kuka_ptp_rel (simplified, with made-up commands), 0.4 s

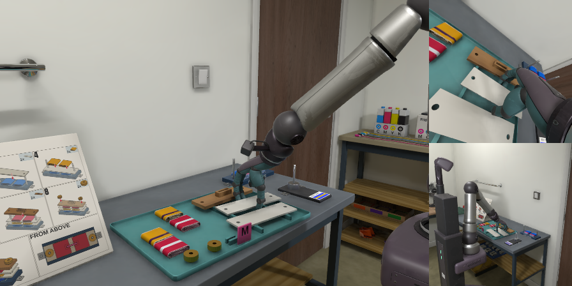R joints -43 15 -19 120 -48 21 77, 476 147 25, 0 0 -100, 99 -16 0, 58, tips 15 11 124, 24 83 125, 6 84 125, -10 40 66, -22 39 60. Torso joints 407. Base. Camera -50 785 355, 70 -68 -21, -70 -72 0

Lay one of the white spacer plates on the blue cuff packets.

PTP_REL {A1 -0.28, A2 -0.02, A3 -0.05, A4 0.10, A5 -0.20, A6 0.08, A7 0.38}
GRIP(57.6)
